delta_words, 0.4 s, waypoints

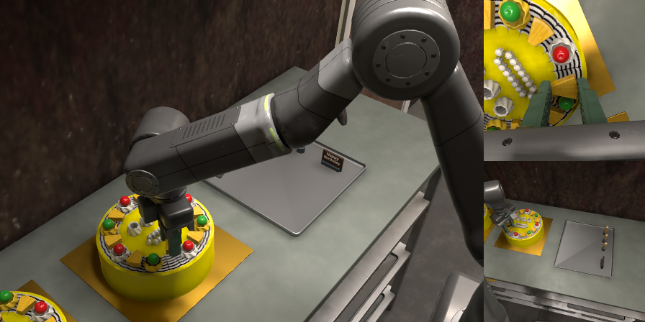R -100 688 602, 0 100 0, 47 0 -89, 28. Base. Camera 813, 2 64 77, 100 -3 0

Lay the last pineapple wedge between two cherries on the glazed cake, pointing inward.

R down 27 near 1 tipaway 0 close 1
